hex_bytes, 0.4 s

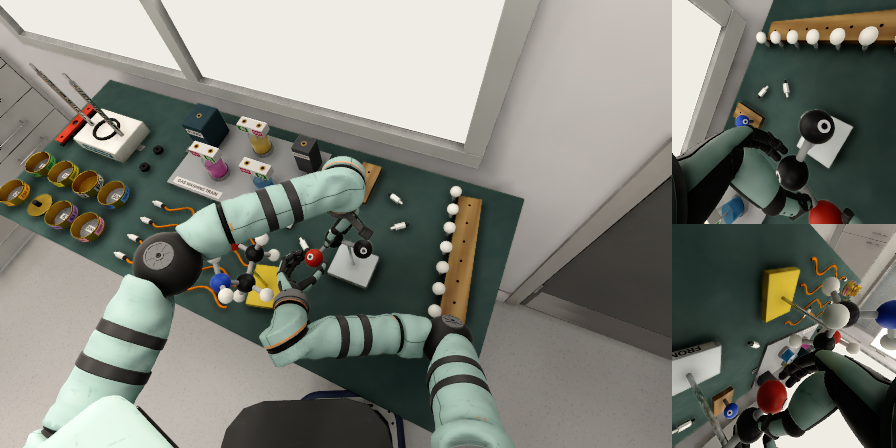R -143 703 283, 54 34 77, -84 31 45, 49, tips 13 9 105, 18 72 106, 3 71 105. L -90 697 336, -49 80 -34, -41 -55 -72, 56, tips 13 -7 104, 18 -75 105, 3 -76 105. Base. Camera 850, -11 88 46, 99 13 0

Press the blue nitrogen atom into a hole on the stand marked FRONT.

79F7E07898138018235E47F27F97FD8008008008008008008117FC7547FB80782856A80080080080080E80B80A822804800800800
